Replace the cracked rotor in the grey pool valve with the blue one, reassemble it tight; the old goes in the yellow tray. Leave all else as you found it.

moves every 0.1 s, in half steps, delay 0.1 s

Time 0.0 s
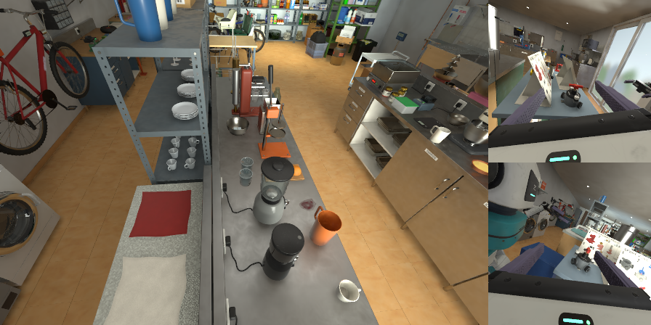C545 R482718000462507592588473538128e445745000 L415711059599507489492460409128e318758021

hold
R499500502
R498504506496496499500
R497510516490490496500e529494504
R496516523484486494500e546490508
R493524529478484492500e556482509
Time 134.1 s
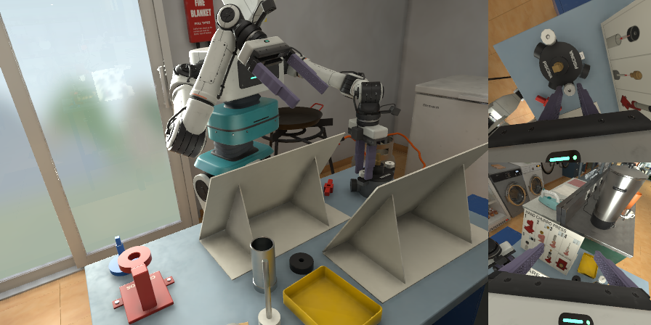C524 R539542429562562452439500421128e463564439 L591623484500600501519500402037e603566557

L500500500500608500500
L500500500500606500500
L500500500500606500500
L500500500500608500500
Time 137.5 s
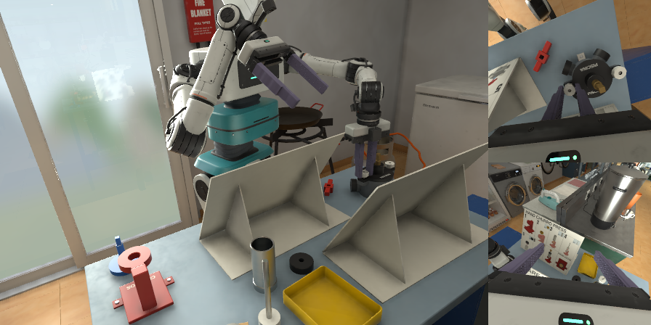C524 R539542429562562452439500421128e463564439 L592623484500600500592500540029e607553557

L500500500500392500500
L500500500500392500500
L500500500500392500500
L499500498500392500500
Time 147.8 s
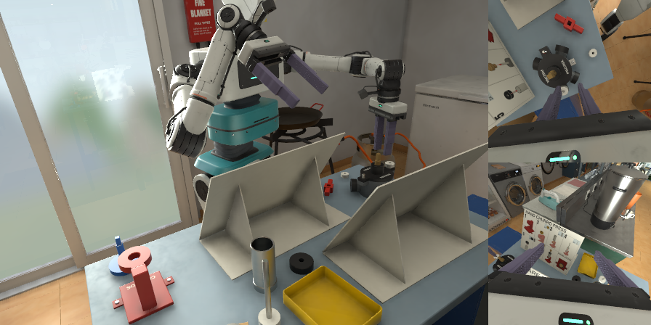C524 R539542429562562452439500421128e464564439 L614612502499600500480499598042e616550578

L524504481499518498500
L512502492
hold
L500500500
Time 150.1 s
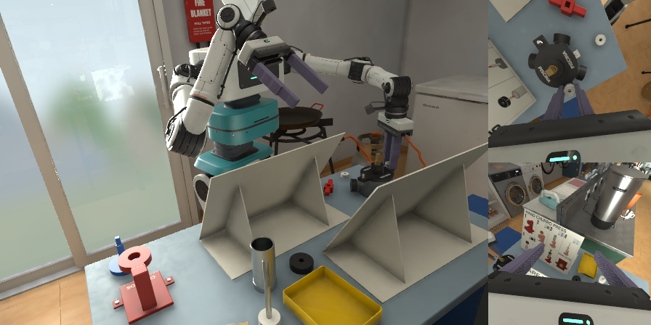C524 R539542429562562452439500421128e464564439 L619624499500600500484500599027e615555574

L499500498498406501500
L499500498498398501500
L499500498498398501500
L499500498498396501500
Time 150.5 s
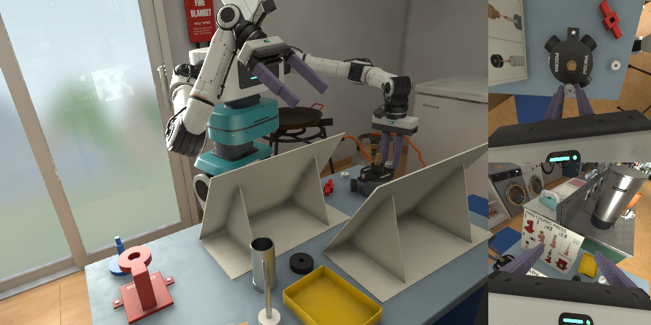C524 R539542429562562452439500421128e464564439 L619624499500600500427500568027e614556574

L499500498499396498500
L499500498499398498500
L499500498499398498500
L499500498499396498500
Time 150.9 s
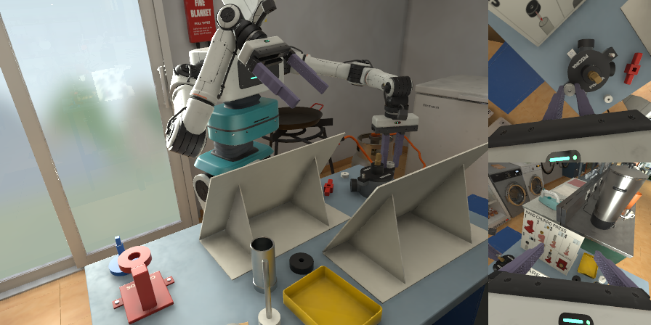C524 R539542429562562452439500421128e464564439 L619624499500600501400500496027e614557574

L499500498499396498500
L499500498499398498500
L499500498499398498500
L499500498499396498500
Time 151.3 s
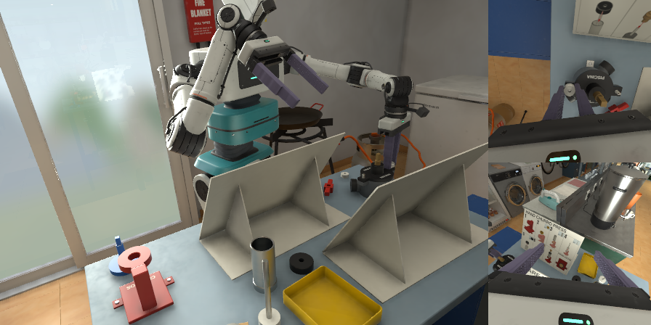C524 R539542429562562452439500421128e464564439 L619624499499600500433500426027e613559574

L499500498501396497500
L499500498501398497500
L500500500502398499500
L500500500500396500500
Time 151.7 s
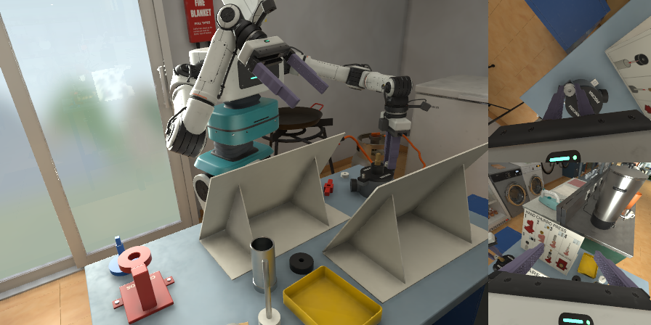C524 R539542429562562452439500421128e464564439 L619624499500600500506500400027e613561574

L500500500500396500500
L500500500500396500500
L499500498500400500510
L500500500500420500500
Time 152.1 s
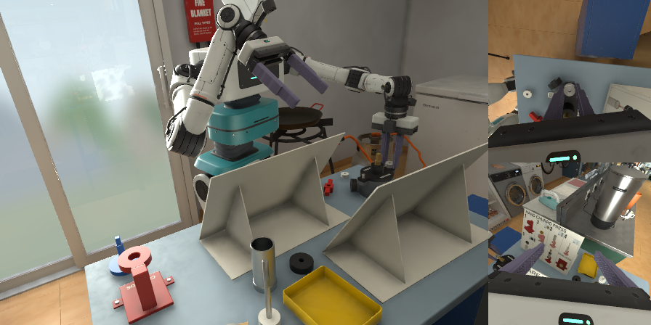C524 R539542429562562452439500421128e464564439 L619624499500600500576500435027e612564573

L500500500500446500500
L500500500500492500500
L500500500500538500500
L500500500500574500500
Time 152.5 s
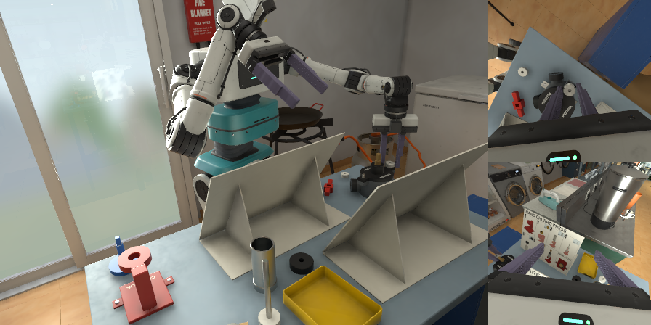C524 R539542429562562452439500421128e464564439 L619624499500600500595500468037e612565573

L500500500502598499500
L500500500502606499500
L500498500501608502500
L501500502500608500500
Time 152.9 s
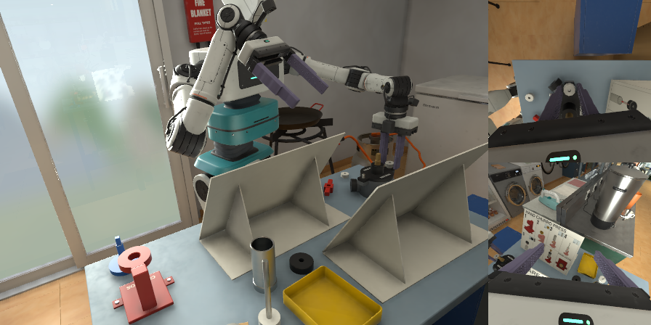C524 R539542429562562452439500421128e464564439 L618624499500600500553500415037e612563573

L500500500500608500500
L500500500500608500500
L502500499500606500500
L500500500500606500500
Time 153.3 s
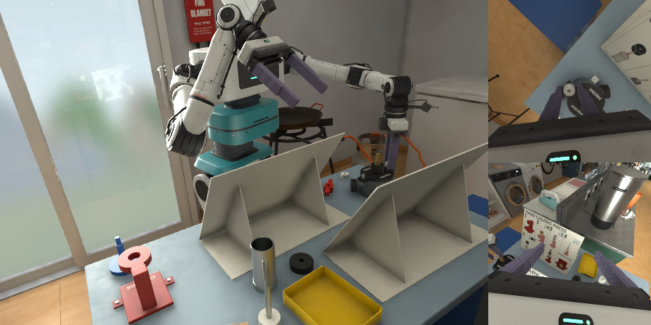C524 R539542429562562452439500421128e464564439 L618624499500600501473501404037e613560573

L500500500500608500500
L500500500500608500500
L500500500500608500500
L500500500500608500500
